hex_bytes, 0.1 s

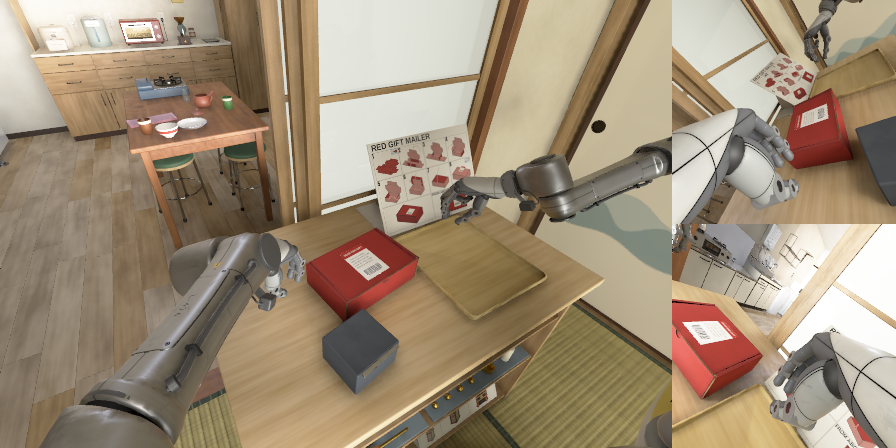R 316 495 691, -24 96 15, -82 -28 50, 18, tips 16 34 134, 26 68 135, 6 67 136, -11 43 71. L -90 494 450, 11 97 21, -44 24 -87, 25, tips 15 -30 134, 25 -71 135, 7 -71 136, -11 -43 72. Base. Camera 667, 1 60 80, 100 -1 0

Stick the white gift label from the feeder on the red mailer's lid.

done
